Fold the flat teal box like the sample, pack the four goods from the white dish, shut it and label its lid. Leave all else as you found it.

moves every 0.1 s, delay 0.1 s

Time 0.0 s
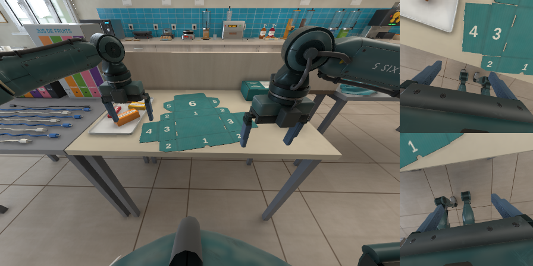C540 R544567315500600499600500507110e613523287 L441571350501600500600500507110e398527291 E496540

hold
R500498500 L500498500
R500492500e500492500 L500492500e500492500
R500484500e500483500 L500484500e500483500
R500478500e500478500 L500477500e500478500
R500474500e499477500 L500474500e501477500
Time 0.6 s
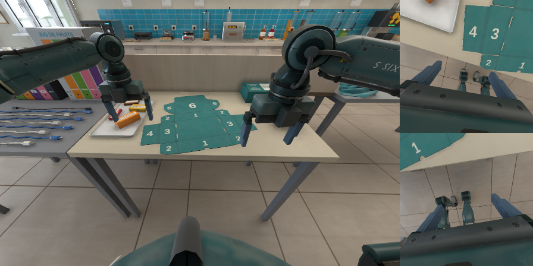C540 R544567315500600499600500506110e613524287 L441570350501600500600499507110e398528291 E496540

R500476500e499479500 L500477500e501479500
R500481500e500482500 L500481500e500482500
R500482500e500482500 L500482500e500482500
R500482500e500482500 L500482500e500482500
R500483500e500482500 L500483500e500482500
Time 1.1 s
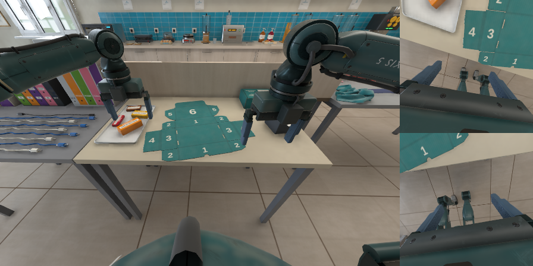C540 R544565315500600499600500506110e612523287 L441569350501600500600500507110e398527291 E496540

R500483500e500482500 L500483500e500482500
R500484500e500483500 L500484500e499483500
R500488500e501484500 L500488500e499484500
hold
hold
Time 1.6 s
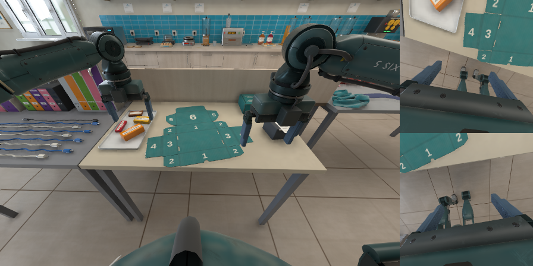C540 R544567315500600500600500507110e613523287 L441571350501600500600499507110e398527291 E496540

hold
hold
hold
L500499500 B501499500
B508495499
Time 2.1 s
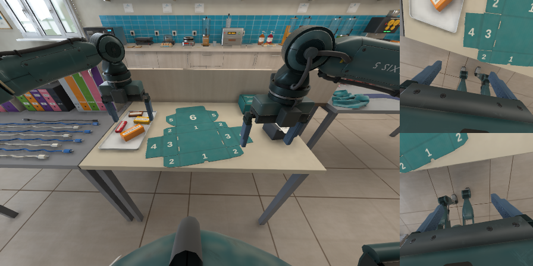C540 R544567315500600499600500506110e613523287 L441571350501600500600499507110e398527291 E496540

B520488498
B533480498
B542474497
B546471497
B547471497
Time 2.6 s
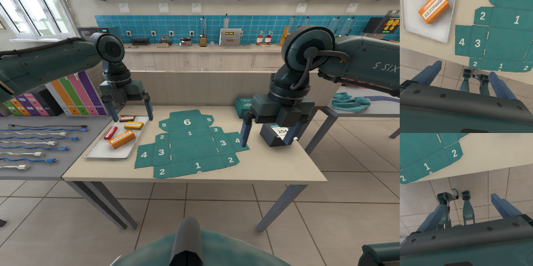C540 R544567315500600500600500506110e611523285 L441571350501600500600499507110e396527288 E496540

B543474497
B536478497
B525485498
B512493499
hold
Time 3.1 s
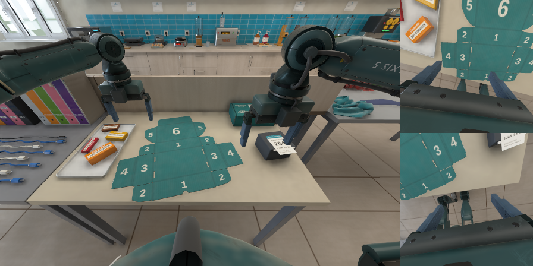C540 R544567315500600499600500507110e612523287 L441571350500600499600500507110e397526290 E496540

hold
hold
hold
hold
hold
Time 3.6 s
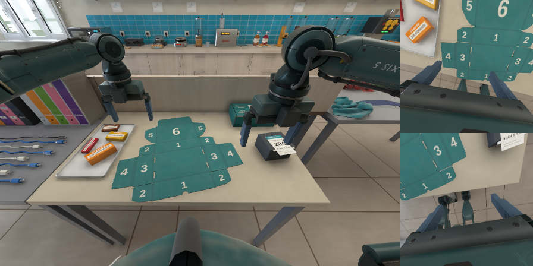C540 R544567315500600499600500506110e613523287 L441571350501600500600499507110e398527291 E496540

hold
E503510
E509530
E515548
E515548
hold
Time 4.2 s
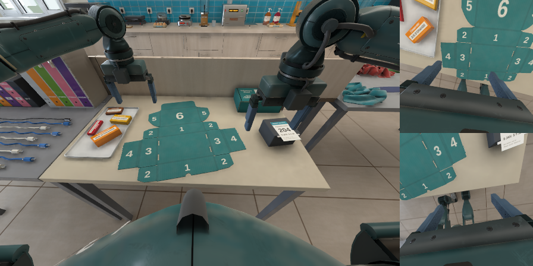C547 R547564315500600499600500503110e615520284 L446568354501600500600499503110e400524296 E499547

hold
hold
hold
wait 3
E500496
E500479
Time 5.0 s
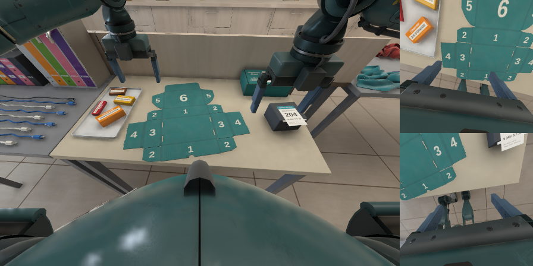C552 R549562315500600499600500500110e616518282 L449566356501600500600499501110e402522299 E500552

E500459
E500450
E500462
hold
hold
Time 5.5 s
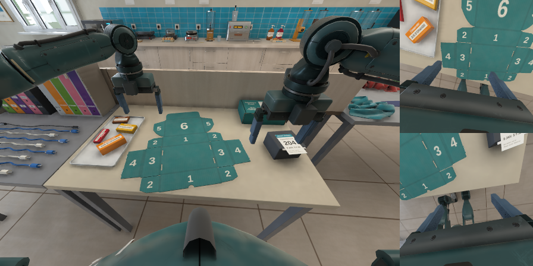C541 R549566312500600499600500500110e616522280 L449570354501600500600500501110e402526298 E500541

hold
hold
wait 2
R497510514501508502460 L496509502501508502460
R494519528503516503460 L492518505503516503460
R493523533503518503460 L491522506503518503460
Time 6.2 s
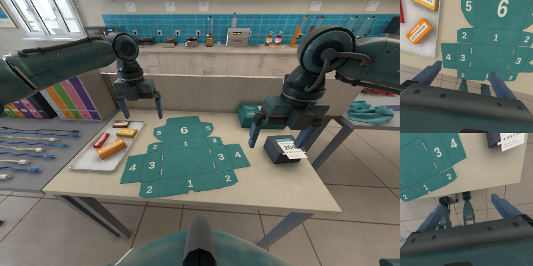C540 R549568315498600500600502495110e616523281 L449572354499600500600501496106e402527298 E500540

R493523533503518504460 L491521505503518504460
R493522533504518504460 L491520505503518504460
R493522533504518504460 L491520506503518504460
R492522533504519504460e489506512 L490521506504518504460
R493522533504519504460 L491521505504518504460
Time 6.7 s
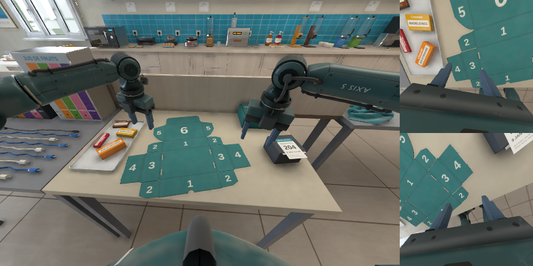C540 R545581333493599507592509462065e611529287 L444584357494600508592509462061e399532297 E500540

R493522532504518504460 L491520505503518504462
R493522532504518504467 L491521505503518504500e494505496
R493522533504518504500 L491521506503518503500
R493522533504518504500 L491520506503518503500
R493522532504518504500 L491520505503518504500
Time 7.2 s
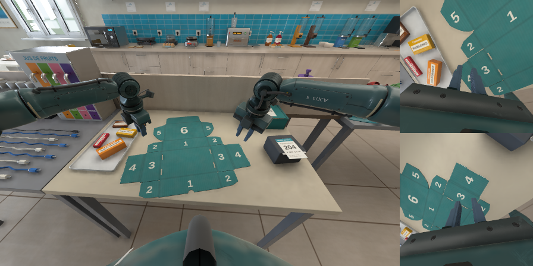C540 R541593351491598517572519433020e604534294 L438595360491598517573518434016e395536294 E500540

R493522533504518504500 L491521505504518504500
R493522533503518503500 L491521505504518503500
R492522532503518503500 L491521505503518503500
R492523532504518504500 L492521505503518504500
R493524531504519504500 L493521505504518504500
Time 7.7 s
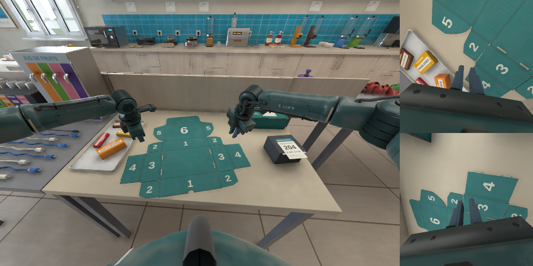C540 R537606369492596526544527414014e594541302 L434607363492596526544527415014e392542292 E500540

R495527525504519504500 L496522503503518504500
R496529518504517503500 L497521501503517504500e497505497
R498519509502510502500 L499513500502510502500
R500506503
hold
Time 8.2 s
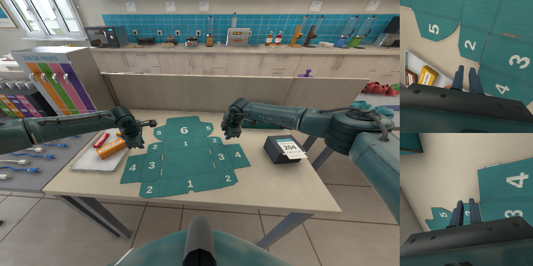C540 R535620381495594533514534407014e583549306 L431618364494594534515534407014e390545290 E500540

R500500500501500500500
hold
hold
hold
R500510500 L497513503
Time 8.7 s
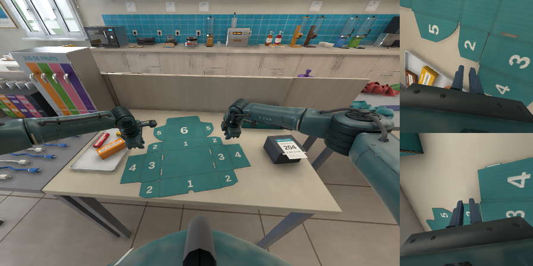C540 R535619381495594534514535407014e584549306 L431617364494594534515534407014e390545290 E500540

R499518500 L495525504
R499519499 L497524501
R500513498 L500515498
R501508495 L501507495
R502506493 L501508493
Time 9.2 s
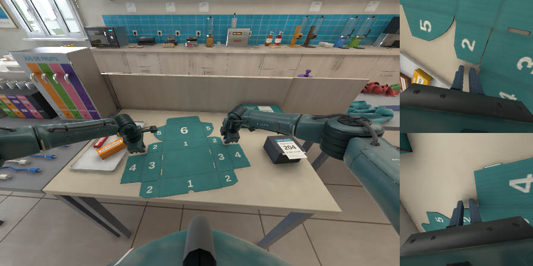C540 R534626381495594535514535408013e582553306 L430625366494594535515535408013e391549291 E500540

R504506488498501500500 L503508491499501500500
R507506481498503500500e513495496 L505508490498503500500
R511506472498506499500e519493493 L508508487497505500500
R514506464498507499500 L512508484497507500500
R515506461498507499500 L514508483497508499500
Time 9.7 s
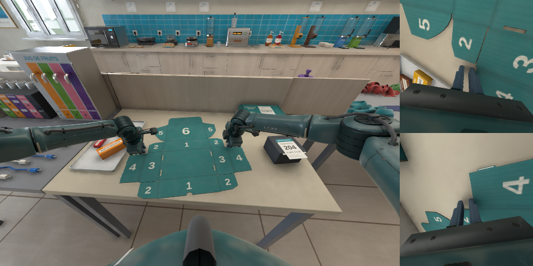C540 R537626372497593536509536407013e589550304 L431625363495593536511537408012e390549289 E500540

R514506462498507500500 L515509484497508499500
R512506469498506500500 L514509487497506499500
R509505478497505499500 L512507489497505499500
R506499488 L510501493
R503492496 L507494497
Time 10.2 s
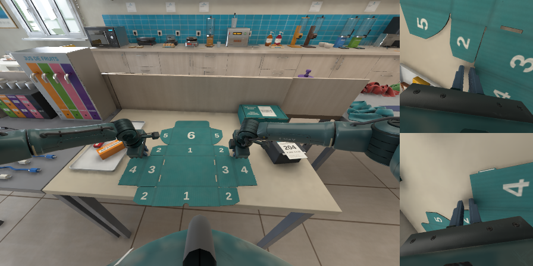C540 R542626358500593536499536407014e600549298 L435625359499593536501536407013e388549288 E500540

R501491501 L504493500
R500495500
hold
hold
R494486492501500500540 L504487499498501495540
